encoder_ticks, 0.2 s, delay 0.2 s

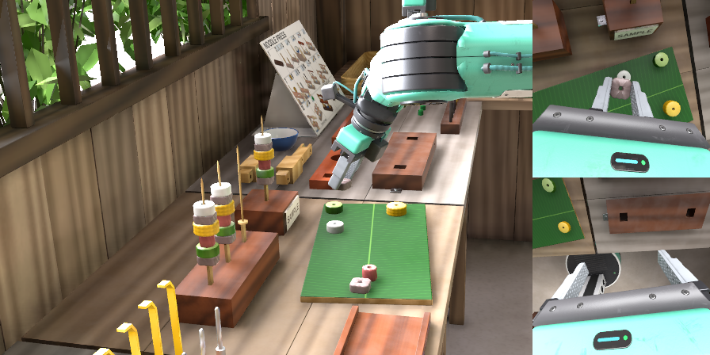R joints 103 73 -85 117 -79 103 -134, 472 -381 310, 0 0 -100, 0 -100 0, 110. L joints 94 17 -108 102 62 -59 -111, 605 -54 126, 43 -23 -88, -46 -89 0, 30. Torso joints 600. Camera 476 1330 608, 18 -93 -32, -98 -17 -6
3216,2874,1078,3384,1152,3221,527,110,3113,2236,823,3205,2751,1373,785,30,600

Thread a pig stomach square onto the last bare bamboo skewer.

3216,2874,1078,3384,1152,3221,527,110,3170,2300,856,3156,2841,1329,744,27,600
